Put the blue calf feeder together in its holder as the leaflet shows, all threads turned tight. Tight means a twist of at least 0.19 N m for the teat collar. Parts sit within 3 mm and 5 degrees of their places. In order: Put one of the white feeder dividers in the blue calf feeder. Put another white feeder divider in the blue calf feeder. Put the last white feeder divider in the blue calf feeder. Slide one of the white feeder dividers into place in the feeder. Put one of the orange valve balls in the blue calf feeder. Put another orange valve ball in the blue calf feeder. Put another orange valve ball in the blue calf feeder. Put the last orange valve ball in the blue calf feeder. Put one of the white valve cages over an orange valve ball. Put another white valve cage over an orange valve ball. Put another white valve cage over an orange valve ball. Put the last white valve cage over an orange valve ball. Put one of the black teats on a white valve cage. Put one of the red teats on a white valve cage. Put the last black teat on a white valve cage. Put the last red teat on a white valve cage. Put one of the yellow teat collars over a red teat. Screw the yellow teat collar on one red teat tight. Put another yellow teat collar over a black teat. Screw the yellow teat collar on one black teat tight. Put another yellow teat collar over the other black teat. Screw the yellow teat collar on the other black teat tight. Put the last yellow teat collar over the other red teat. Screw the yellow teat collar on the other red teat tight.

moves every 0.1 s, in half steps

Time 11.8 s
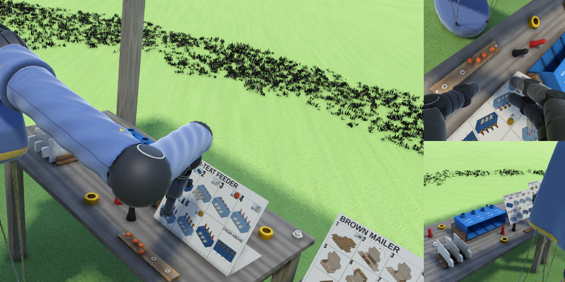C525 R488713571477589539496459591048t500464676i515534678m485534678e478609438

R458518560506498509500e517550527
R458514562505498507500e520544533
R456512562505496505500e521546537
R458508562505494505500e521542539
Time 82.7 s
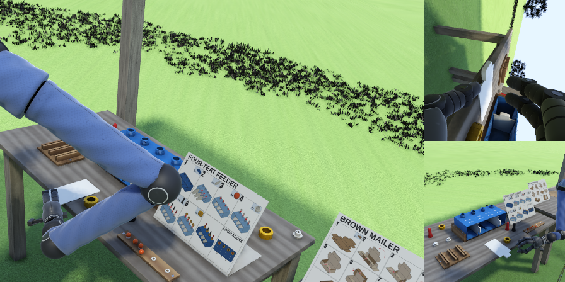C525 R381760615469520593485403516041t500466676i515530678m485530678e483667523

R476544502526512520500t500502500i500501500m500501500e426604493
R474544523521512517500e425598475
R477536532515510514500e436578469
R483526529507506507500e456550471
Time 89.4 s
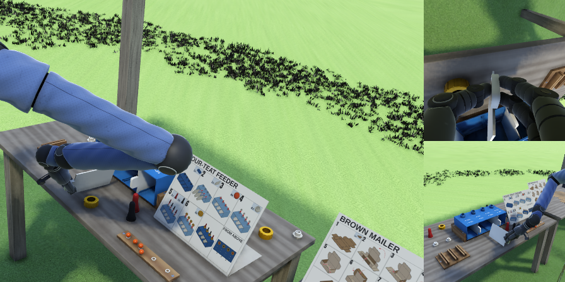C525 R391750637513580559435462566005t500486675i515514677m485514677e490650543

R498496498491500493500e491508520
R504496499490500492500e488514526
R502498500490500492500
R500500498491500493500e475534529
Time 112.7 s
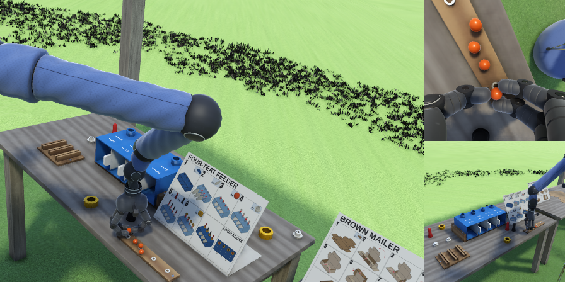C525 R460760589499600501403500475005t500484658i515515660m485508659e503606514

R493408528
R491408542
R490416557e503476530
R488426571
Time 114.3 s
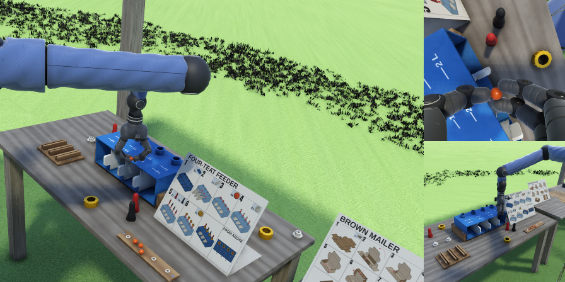C525 R449725661499600500403499475005t500484658i515514660m485508659e494597573

R481488599e462496586
R481486601
R483486598t500503499i500496498
R483486598m500499500
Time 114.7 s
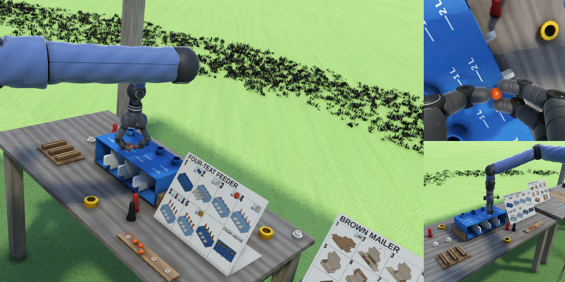C525 R445723683499600499403499475005t500484658i515514660m485508659e485596591

R481486599
R480486597e445498579
R482486596
R481484599
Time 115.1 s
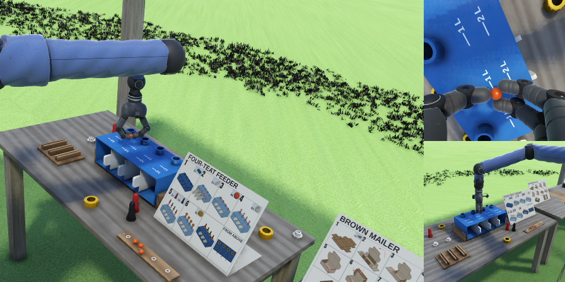C525 R442721705499600500403499475005t500484658i515514660m485508660e473596609

R480486597
R481488599
R482488594
R485488586i500495498
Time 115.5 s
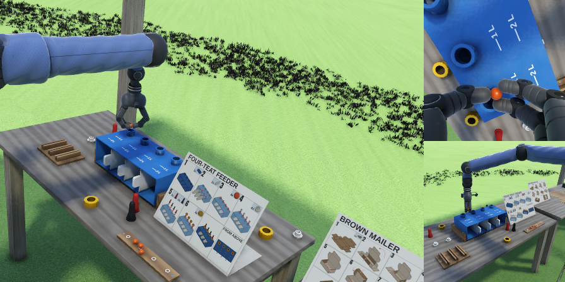C525 R438719727499600499403499475005t500484658i515514660m485508660e457597626

R487490565e429504559
R491492540
R495492517i500496498
hold
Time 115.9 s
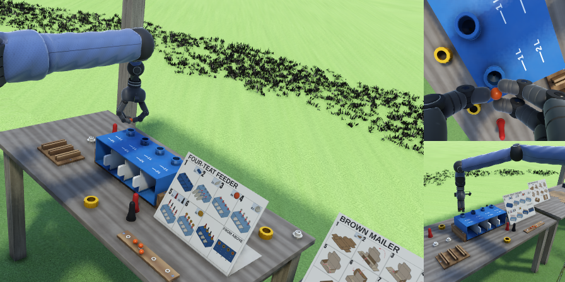C525 R437718738499600500403499475005t500484658i515514660m485508660e447597634

Rt500502499m500500501
hold
hold
hold
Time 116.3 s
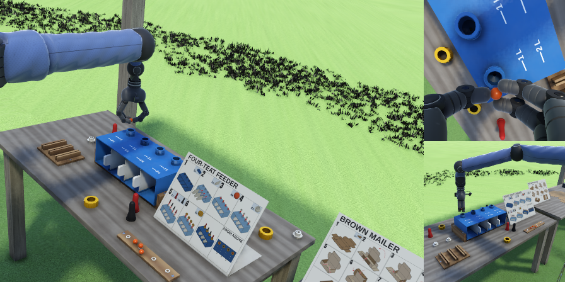C525 R437718737500600500403500475005t500484658i515514660m485509660e448597634

hold
R495496497
hold
hold
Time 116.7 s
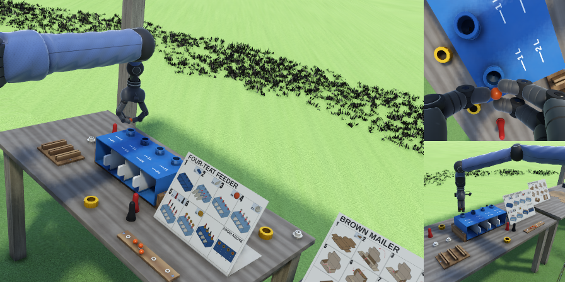C525 R436718737500600500403500475005t500484658i515514660m485509661e448597634

hold
hold
R499502496
R501510496
R503520493
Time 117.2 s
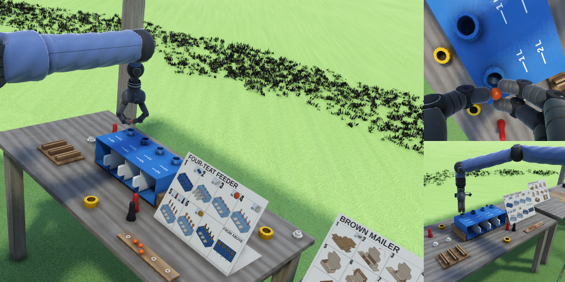C525 R437720737500600500403500475005t500484658i515514660m485509661e448597634

R503526491i500497498m500499499
R501526492
R499522494
R497514496
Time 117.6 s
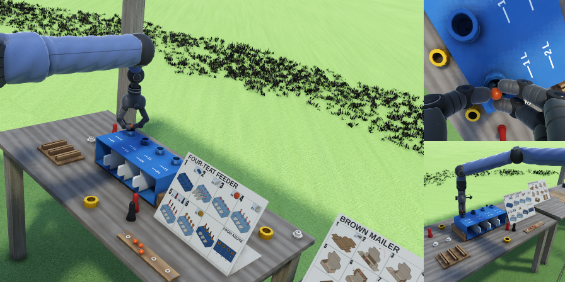C525 R438726736500600500403500475005t500484658i515514660m485508660e448601633

R497506496
R498500498
Rt500502499i500497499
Rt500501500i500499500
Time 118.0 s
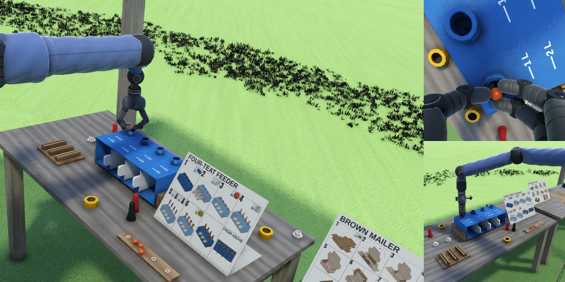C525 R438726736500600500403500475005t500484658i515514660m485508660e448602633

Rt500499500i500501500m500501500
Rt500498500i500502500m500502500
Rt500496500i500503500m500504500
Rt500495500i500504500m500505500
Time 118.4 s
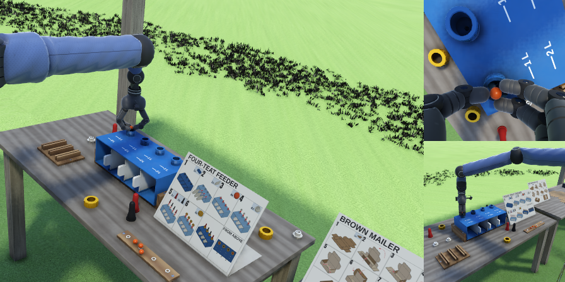C525 R438726736500600500403500475009t500481659i515516660m485510660e448602633

Rt500492500i500509500m500513500
Rt500496500i500506500
Ri500503500
hold
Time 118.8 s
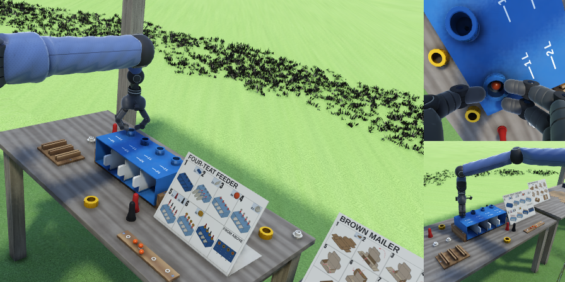C525 R438726736500600500403500475025t500475659i515523660m485522660e448602633

hold
hold
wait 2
R498484490
R501472480
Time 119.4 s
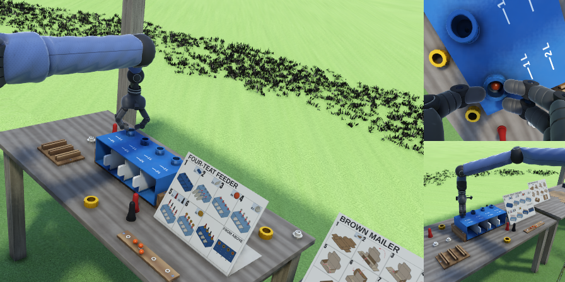C525 R438725735500600500403500475025t500476659i515523660m485523660e449601633

R506466454
R512468429500498500500
R516478408
R516488396e573488430
